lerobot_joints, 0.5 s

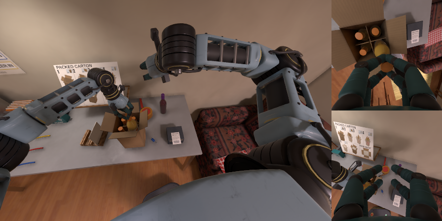R joints 96 51 -73 132 -122 92 -15, 495 -138 592, 76 3 -64, 3 -100 0, 18, tips 18 -17 131, 19 17 131, -19 17 131, -19 -17 131. L joints 82 18 -85 76 -89 86 -62, 509 19 372, -9 -15 -98, -48 -86 17, 0, tips 19 3 130, 19 -6 132, -19 -5 130, -19 4 130. Torso joints 920. Base. Head -23 52. Camera 125 -30 833, 57 -24 -79, -39 -92 0
{"right_j1.pos": 96.2, "right_j2.pos": 51.1, "right_j3.pos": -73.2, "right_j4.pos": 132.1, "right_j5.pos": -121.7, "right_j6.pos": 92.0, "right_j7.pos": -15.2, "right_grip.pos": 16, "right_thumb_x.pos": 18.4, "right_thumb_y.pos": -16.7, "right_thumb_z.pos": 131.1, "right_index_x.pos": 18.6, "right_index_y.pos": 17.2, "right_index_z.pos": 131.3, "right_middle_x.pos": -18.6, "right_middle_y.pos": 17.3, "right_middle_z.pos": 131.0, "right_ring_x.pos": -18.6, "right_ring_y.pos": -16.9, "right_ring_z.pos": 131.2, "left_j1.pos": 82.1, "left_j2.pos": 17.8, "left_j3.pos": -85.3, "left_j4.pos": 75.6, "left_j5.pos": -89.0, "left_j6.pos": 85.8, "left_j7.pos": -62.1, "left_grip.pos": 0, "left_thumb_x.pos": 19.1, "left_thumb_y.pos": 2.9, "left_thumb_z.pos": 130.0, "left_index_x.pos": 18.6, "left_index_y.pos": -6.3, "left_index_z.pos": 131.6, "left_middle_x.pos": -18.6, "left_middle_y.pos": -5.0, "left_middle_z.pos": 130.0, "left_ring_x.pos": -18.6, "left_ring_y.pos": 4.4, "left_ring_z.pos": 130.1, "t1.pos": 920.2, "forward.pos": 0.0, "left.pos": 0.0, "turn_left.pos": 0.0, "pan.pos": -23.2, "tilt.pos": 51.7}

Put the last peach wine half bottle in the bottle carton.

{"right_j1.pos": 96.2, "right_j2.pos": 51.2, "right_j3.pos": -73.2, "right_j4.pos": 132.2, "right_j5.pos": -121.7, "right_j6.pos": 92.1, "right_j7.pos": -15.2, "right_grip.pos": 16, "right_thumb_x.pos": 18.3, "right_thumb_y.pos": -16.7, "right_thumb_z.pos": 131.1, "right_index_x.pos": 18.6, "right_index_y.pos": 17.1, "right_index_z.pos": 131.3, "right_middle_x.pos": -18.6, "right_middle_y.pos": 17.0, "right_middle_z.pos": 130.9, "right_ring_x.pos": -18.6, "right_ring_y.pos": -17.0, "right_ring_z.pos": 131.1, "left_j1.pos": 72.9, "left_j2.pos": 15.5, "left_j3.pos": -90.4, "left_j4.pos": 69.4, "left_j5.pos": -95.4, "left_j6.pos": 75.0, "left_j7.pos": -63.0, "left_grip.pos": 0, "left_thumb_x.pos": 18.2, "left_thumb_y.pos": -21.7, "left_thumb_z.pos": 113.2, "left_index_x.pos": 18.6, "left_index_y.pos": 32.5, "left_index_z.pos": 99.7, "left_middle_x.pos": -18.6, "left_middle_y.pos": 29.6, "left_middle_z.pos": 102.2, "left_ring_x.pos": -18.6, "left_ring_y.pos": -30.2, "left_ring_z.pos": 102.2, "t1.pos": 920.5, "forward.pos": -0.1, "left.pos": -0.1, "turn_left.pos": 0.0, "pan.pos": -23.1, "tilt.pos": 51.7}
